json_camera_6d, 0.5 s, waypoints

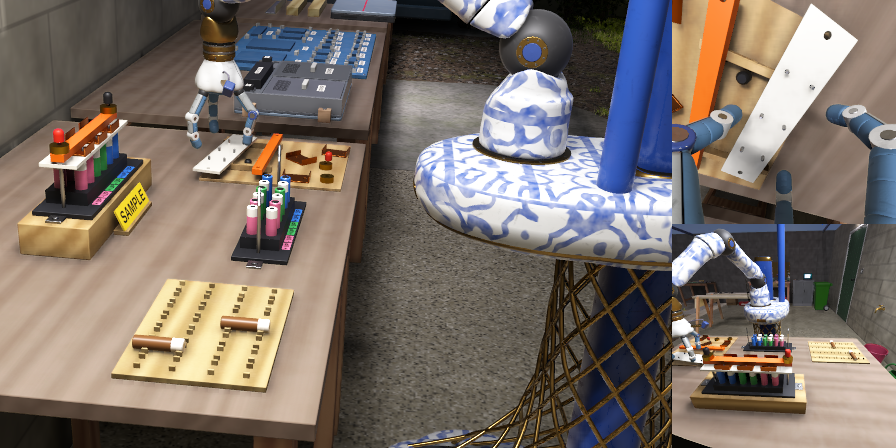R -223 -170 1665, -5 91 41, -98 -13 17, 92, tips 0 -54 147, 47 27 147, -47 27 147. Base. Camera 557, 5 -92 -39
{"arm": {"position": [-0.223, -0.170, 1.665], "rotation": [-0.209, 0.388, -0.898, -0.977, -0.129, 0.172], "gripper": 0.092, "thumb": [0.000, -0.054, 0.147], "index": [0.047, 0.027, 0.147], "middle": [-0.047, 0.027, 0.147]}, "base": [0.000, 0.000, 0.000]}

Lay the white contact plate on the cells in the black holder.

{"arm": {"position": [-0.224, -0.145, 1.678], "rotation": [-0.210, 0.386, -0.898, -0.976, -0.131, 0.173], "gripper": 0.093, "thumb": [0.000, -0.054, 0.147], "index": [0.047, 0.027, 0.147], "middle": [-0.047, 0.027, 0.146]}, "base": [0.000, 0.000, 0.000]}
